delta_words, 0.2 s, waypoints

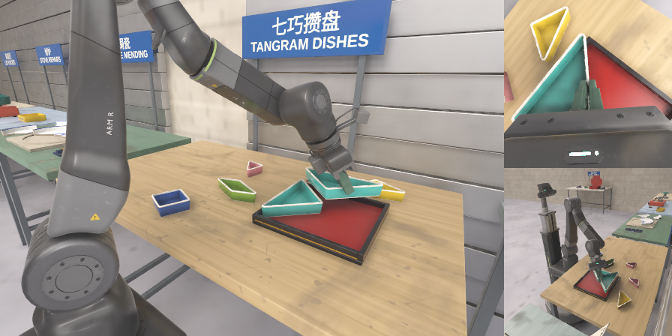R 218 247 557, 51 85 16, 15 9 -98, 4. Base. Camera 320, 0 34 94, 100 0 0

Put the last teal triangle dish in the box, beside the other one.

R left 1 down 12 tipaway 1 close 4
